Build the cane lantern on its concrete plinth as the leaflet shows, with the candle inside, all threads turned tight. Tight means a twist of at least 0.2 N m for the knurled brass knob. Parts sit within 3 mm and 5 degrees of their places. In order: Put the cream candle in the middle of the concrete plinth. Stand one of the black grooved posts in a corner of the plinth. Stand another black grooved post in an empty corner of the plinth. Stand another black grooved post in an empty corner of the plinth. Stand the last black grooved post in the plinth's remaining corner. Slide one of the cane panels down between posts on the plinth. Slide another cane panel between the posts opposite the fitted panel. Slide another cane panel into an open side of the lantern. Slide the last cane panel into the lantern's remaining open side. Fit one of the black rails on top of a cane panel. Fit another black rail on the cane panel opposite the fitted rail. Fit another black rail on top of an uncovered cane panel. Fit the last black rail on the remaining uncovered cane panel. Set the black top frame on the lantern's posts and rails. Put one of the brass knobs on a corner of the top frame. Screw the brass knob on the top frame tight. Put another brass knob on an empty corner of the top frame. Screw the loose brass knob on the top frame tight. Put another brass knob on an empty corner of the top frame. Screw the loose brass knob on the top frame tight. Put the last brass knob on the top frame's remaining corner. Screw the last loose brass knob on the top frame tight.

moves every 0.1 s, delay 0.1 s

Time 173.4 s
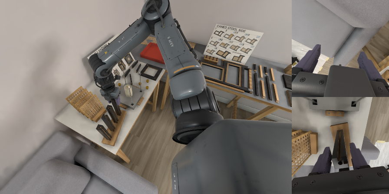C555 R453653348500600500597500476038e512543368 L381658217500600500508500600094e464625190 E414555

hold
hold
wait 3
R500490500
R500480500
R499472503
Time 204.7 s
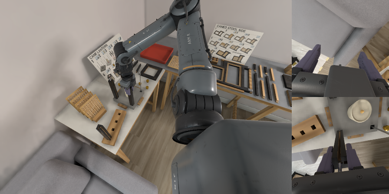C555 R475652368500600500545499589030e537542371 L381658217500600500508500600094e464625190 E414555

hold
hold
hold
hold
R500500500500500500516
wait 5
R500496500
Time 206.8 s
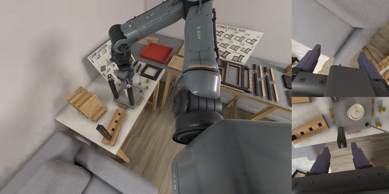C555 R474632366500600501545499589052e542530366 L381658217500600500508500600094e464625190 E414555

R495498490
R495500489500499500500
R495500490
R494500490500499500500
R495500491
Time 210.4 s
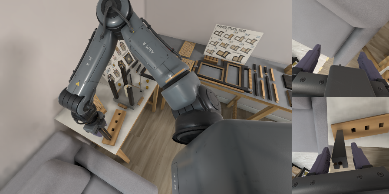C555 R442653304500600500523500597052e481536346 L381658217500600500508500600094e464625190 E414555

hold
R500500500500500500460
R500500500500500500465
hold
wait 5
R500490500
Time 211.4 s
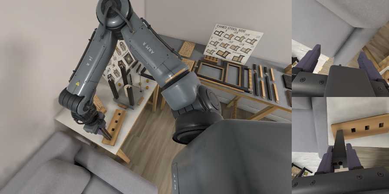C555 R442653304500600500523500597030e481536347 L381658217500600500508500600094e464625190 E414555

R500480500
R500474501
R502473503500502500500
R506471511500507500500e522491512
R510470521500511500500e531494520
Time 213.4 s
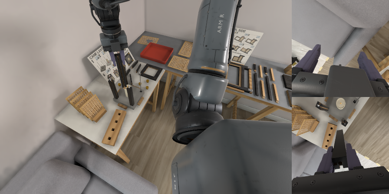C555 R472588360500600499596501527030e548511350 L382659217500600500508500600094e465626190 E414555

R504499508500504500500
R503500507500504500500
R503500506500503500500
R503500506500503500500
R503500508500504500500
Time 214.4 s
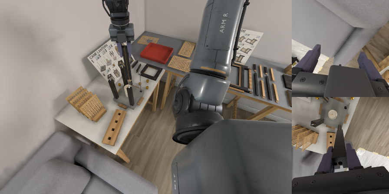C555 R480587375500600500600500501030e551510348 L382660217500600500508500600094e465626190 E414555

R523500543500523500500e500504503
R519501538501520500500e496498498
R515501531501517500500e494496497
R511502522501512500500e496499501
R507503514500508500500
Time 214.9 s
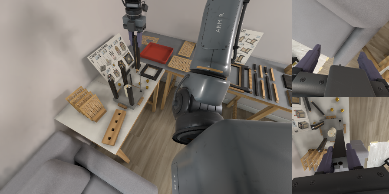C555 R490585396500600500592500461030e549509348 L381658217500600500508500600094e464625190 E414555

R504502507
R501501502
hold
hold
hold
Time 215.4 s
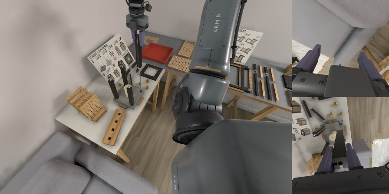C555 R492587400500600500589500455030e549510349 L381658217500600500508500600094e464625190 E414555

R500502500
R500504500
R500505500
R501506500
R501506501
R500505501
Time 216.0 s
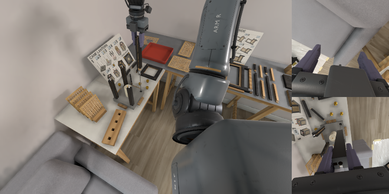C555 R492589400500600500589500455030e549511350 L381658217500600500508500600094e464625190 E414555

R500505500
R500505500
R500505500
R500505500
R500505500
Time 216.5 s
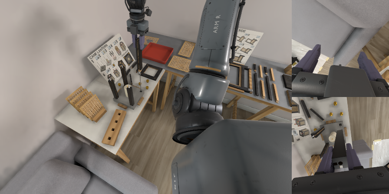C555 R492592400500600500589500455030e550512351 L381658217500600500508500600094e464625190 E414555

R500507500
R500500500
hold
R500500499
hold
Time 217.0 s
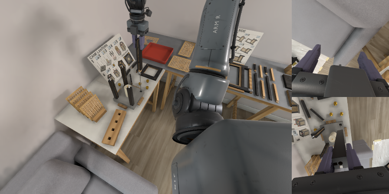C555 R492592400500600500589500455030e550512351 L381658216500600500508500600094e464625190 E414555

hold
hold
R500496500499500500500
R500493500
R500494500
R500497500
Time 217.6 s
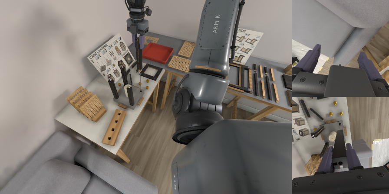C555 R492591400500600499589500455030e549512351 L381658217500600500508500600094e464625190 E414555

hold
hold
R500500500
R500503500
R500505500
R500505500
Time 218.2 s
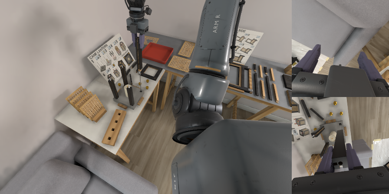C555 R492590400500600499589500455030e549512351 L381658217500600500508500600094e464625190 E414555

R500505501
R500506501
R500506500
R500505500
R500503500
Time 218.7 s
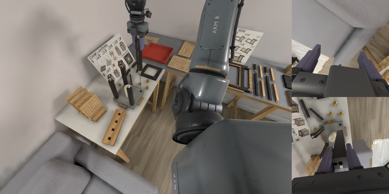C555 R492594400500600499589500455030e550513352 L381658217500600500508500600094e464625190 E414555

hold
hold
R500510500
R500521500
R501533500
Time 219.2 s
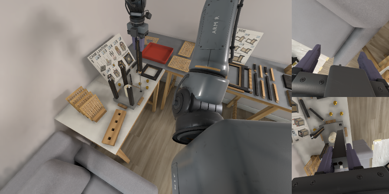C555 R492595400500600499589500455030e550514353 L381658217500600500508500600094e464625190 E414555

R500542500
R500547500
R500547500
R500547500
R501546500
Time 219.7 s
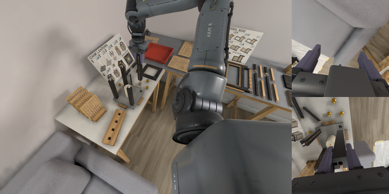C555 R492619400500600499589500455030e552525361 L381658217500600500508500600094e464625190 E414555

R501545501
R501542501
R501535501
R501526501
R501519501
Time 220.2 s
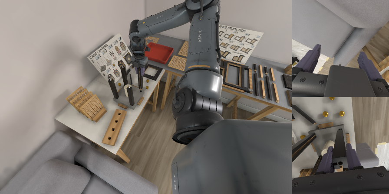C555 R492642400500600499589500455030e549537368 L381658216500600500508500600094e464625190 E414555

R501515501
R501514501
R501512501
R501507501
hold
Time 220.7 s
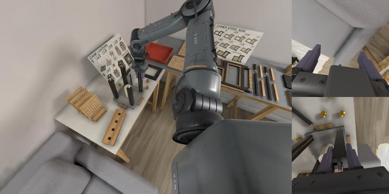C555 R492651400500600500589500455030e548541370 L381658217500600500508500600094e464625190 E414555

hold
R500500500
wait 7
R500500500500500500516
hold
hold
hold
hold
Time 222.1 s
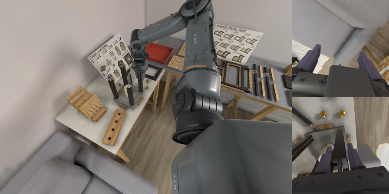C555 R492652400500600499589500455042e548541370 L381658217500600500508500600094e464625190 E414555

hold
R500498500
R500490501
R500480501
R501467501
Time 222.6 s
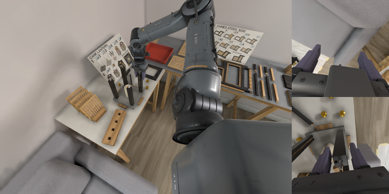C555 R492650400500600499589500455046e548540369 L381658217500600500508500600094e464625190 E414555

R500459501
R500458500
R500462499
R500471500
R500481500
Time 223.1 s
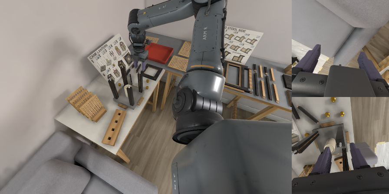C555 R492628400499600500589500455046e552530364 L381658217500600500508500600094e464625190 E414555

R500491500
hold
hold
B501501501
B507507505
B517516511
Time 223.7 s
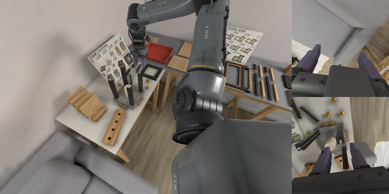C555 R492624400500600500589500455046e551528363 L381658216500600500507500600094e464625190 E414555

B527527518
B535535524
B538539527
B538539527
B535536524
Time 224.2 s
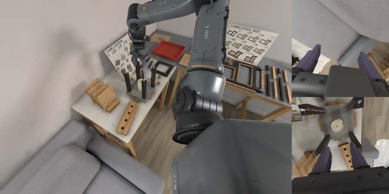C555 R488624396500600499589500455046e548528359 L377658212500600500507500600094e461625185 E414555

B529529520
B519519513
B508508506
hold
hold
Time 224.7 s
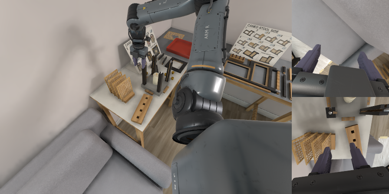C554 R491624399500600499590500455046e551527363 L380657215500600500507500600094e464624189 E414555

hold
hold
hold
hold
R494505499500501500482
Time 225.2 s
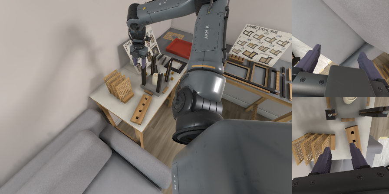C554 R491624399500600499590500455046e551527363 L381657215500600500507500600094e464624189 E414555

R486511497499503499500
R476519495499506498500
R468525495499508498500
R465528494499508498500
R465527494499507497500
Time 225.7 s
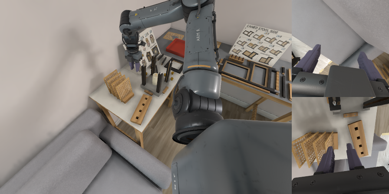C554 R481631398502600498586497448028e542535368 L381657215500600500507500600094e464624189 E414555

R469524494499507497500
R473522495499507498500
R477518496499505499500
R483514497500503499500
R489508498500502500500
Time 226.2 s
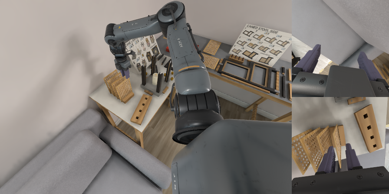C554 R465644395506600495578492438028e524547372 L381657216500600500507500600094e464624189 E414555

hold
hold
hold
hold
R500507500
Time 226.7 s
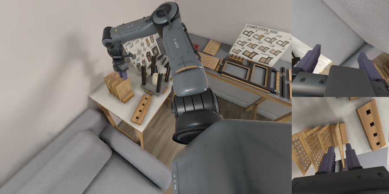C554 R462646394506600495577492437028e521548372 L381657215500600500507500600094e464624189 E414555

R501515501500500499500
R501521501
R500522500
R501520500
R500515500
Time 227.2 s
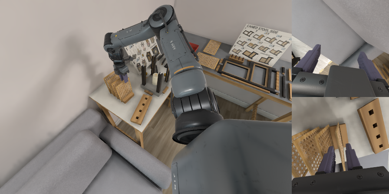C554 R463655394507600495577491437028e518550372 L381657215500600500507500600094e464624189 E414555

R500508500
hold
hold
R500500500500501500472
hold
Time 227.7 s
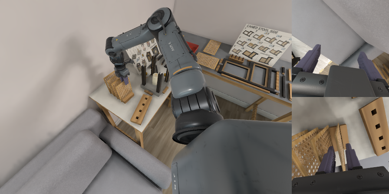C554 R463659394507600495577491437028e517552372 L381657215500600500507500600094e464624189 E414555

hold
hold
hold
hold
hold
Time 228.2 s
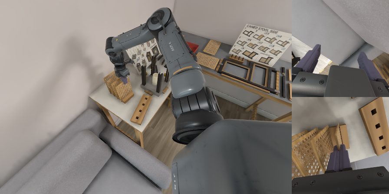C554 R463659394507600495576491436003e517552372 L381657215500600500507500600094e464624189 E414555

hold
R500490500
R500479500500500500500
R501472501
R504469502
R514470504500499500500e519486499
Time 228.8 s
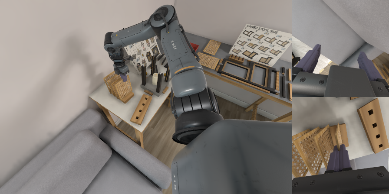C554 R463651395507600495577492436003e520549372 L381657216500600500507500600094e464624189 E414555

R524473506e524480497
R531474508500499501500e528474494
R535472510501499501500e531474492
R537470511
R541467512501499500500
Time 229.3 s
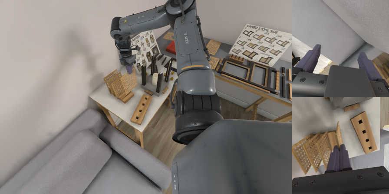C554 R476635398505600496578493438003e534538369 L381657215500600500507500600094e464624189 E414555

R545464513501498501500
R547463514500498501500
R547464514500498501500
R546464514
R546463514501499501500
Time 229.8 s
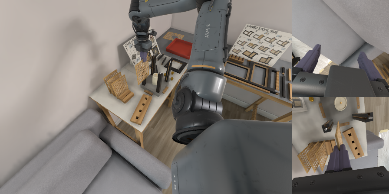C554 R500616405503600497580496440003e552523360 L381657215500600500507500600094e464624189 E414555

R545463514501498501500
R545464513501498501500
R541467512
R535472511501499500500
R527482508501499500500
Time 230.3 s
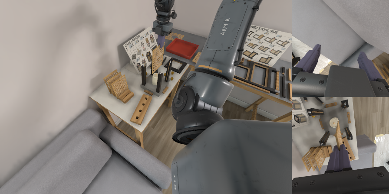C554 R523598412501600499581499442003e562513348 L381657215500600500507500600094e464624189 E414555

R521491506
R516497504
R512500504500499500500
R512505504
R512508504
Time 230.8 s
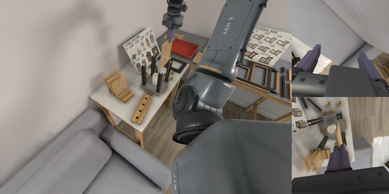C554 R536591416501600500582499443003e563511345 L381657215500600500507500600094e464624189 E414555

R507506502
hold
R500500500
hold
hold
hold
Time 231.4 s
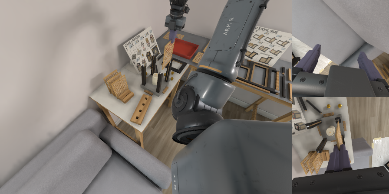C554 R539593417501600500583499444003e565512345 L381657215500600500507500600094e464624189 E414555

R500500500500500501500
R500500500498500502500
R500501500497500502500
R500503501
R500505500
R500507500
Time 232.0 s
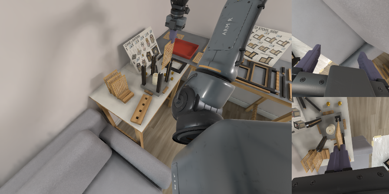C554 R539594417498600497583500444003e564513346 L381657216500600500507500600094e464624189 E414555

R500506500
R500505500
R501505500
R501506500
R500506500
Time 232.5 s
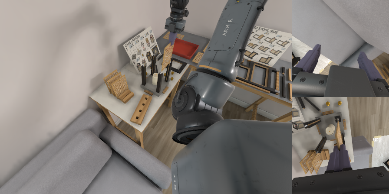C554 R539597417498600497583500444003e565514347 L381657215500600500507500600094e464624189 E414555

R499506500
R500505500
R500505500
R500506500
R500506500
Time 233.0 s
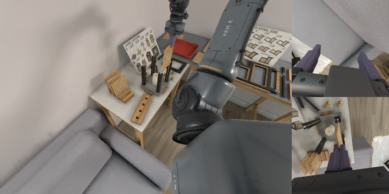C554 R540600417498600497583500444003e567516348 L381657215500600500507500600094e464624189 E414555

R500505500
R500505500
R500504500
hold
hold
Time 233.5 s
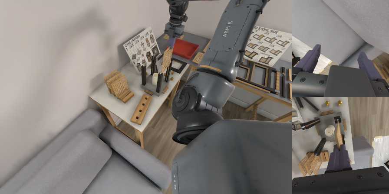C554 R539603417498600497583500444003e567517349 L381657215500600500507500600094e464624189 E414555

hold
hold
hold
R501499501
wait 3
R500510500
R500522500
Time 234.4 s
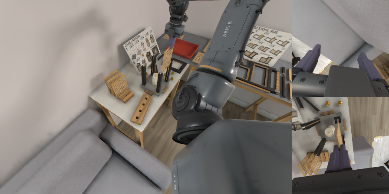C554 R540603417498600497583500444003e567517349 L381657215500600500507500600094e464624189 E414555

R500534500
R500542500
R500547500
R500547500
R499546500
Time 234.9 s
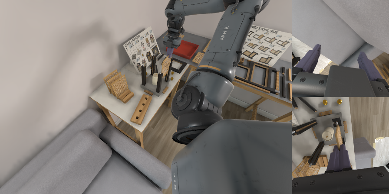C554 R540619417498600497583500444003e571526354 L381657215500600500507500600094e464624189 E414555

R499543500
R500535500
R500526500
R500519500
R500516500
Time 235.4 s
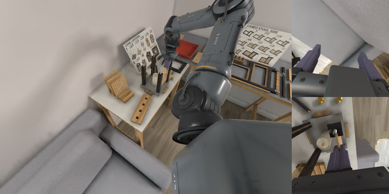C554 R540642417498600497583500444003e571536360 L381657215500600500507500600094e464624189 E414555

R500514500
R500512500
R500507500
R500502500
hold
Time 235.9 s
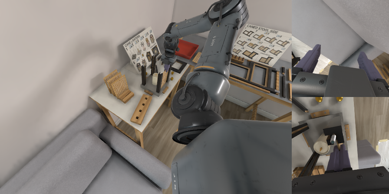C554 R539650417498600497583500444003e570539362 L381657215500600500507500600094e464624189 E414555

hold
R500501500500500500519
hold
hold
hold
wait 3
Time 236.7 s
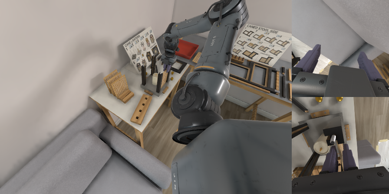C554 R540650417498600497583500444022e570540362 L381657215500600500507500600094e464624189 E414555

hold
R500494500
R498485499
R493478499500500500506
R485474497
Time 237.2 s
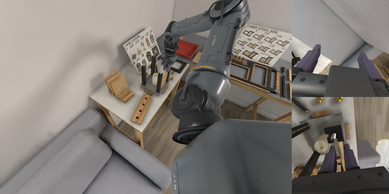C554 R539647417498600497583500444022e570538361 L381657215500600500507500600094e464624189 E414555

R471474495500501499500
R456478492500502499500
R448482490500502499500
R449484491
R455487492499501499500
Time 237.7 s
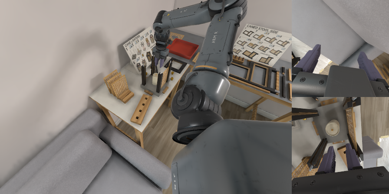C554 R521634414499600498581499442028e565534362 L381657215500600500507500600094e464624189 E414555

R465490494499501499500
R475494496
R485497497
R490499498500501500500
R491500498
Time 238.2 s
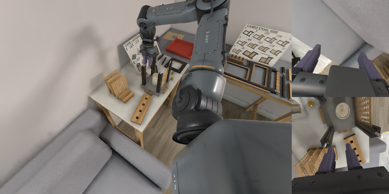C554 R504630411501600497580498441028e556536366 L381657215500600500507500600094e464624189 E414555

R491500498
R491500499
R492500499e492499502
R491501499e491497501
R486503498500500499500e488501503
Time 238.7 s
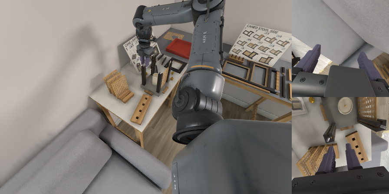C554 R499630410501600497580498440028e553537367 L381657216500600500507500600094e464624189 E414555

R478507495500501499500
R467511494
R455516492500501499500
R455517492
R465514493500501499500
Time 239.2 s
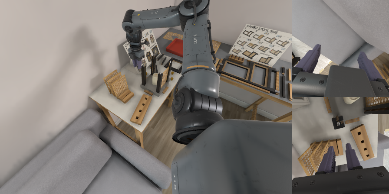C554 R483634407502600497579497439028e542544371 L381657216500600500507500600094e464624189 E414555

R475510496
R478509497500501500500e479507501
R477508497500502500500e475493497
R473509496e468483493
R468511494e461482490
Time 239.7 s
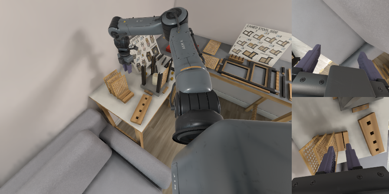C554 R468641405503600497578495437028e528551373 L381657215500600500507500600094e464624189 E414555

R469512493500500499500e462491490
R475510495
R484507497500501500500
R493503499
hold
